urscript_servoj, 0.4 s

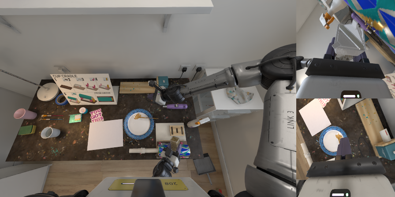R joints 101 26 -136 117 12 -12 -102, 444 -16 302, 18 69 -70, 97 -25 0, 0. L joints -39 -6 -52 109 -58 -19 65, 167 -169 193, 75 -56 -35, 29 76 -59, 45. Torso joints 581. Base. Head 0 69. Camera 216 0 864, 36 0 -93, 0 -100 0
servoj([1.7638, 0.4455, -2.3769, 2.0333, 0.2134, -0.2039, -1.7888]) # right
rq_move(255) # right
servoj([-0.6808, -0.1063, -0.9087, 1.8971, -1.0059, -0.3359, 1.1382]) # left
rq_move(134) # left
set_torso([0.581])
set_base([0.000, 0.000, 0.0000])
set_head([0.0002, 1.1991])

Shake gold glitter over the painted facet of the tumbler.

servoj([1.7630, 0.4455, -2.3767, 2.0326, 0.2130, -0.2038, -1.7890]) # right
servoj([-0.5822, -0.0745, -0.9554, 1.9843, -0.5805, -0.6191, 1.1437]) # left
rq_move(161) # left
set_base([0.000, 0.000, -0.0001])
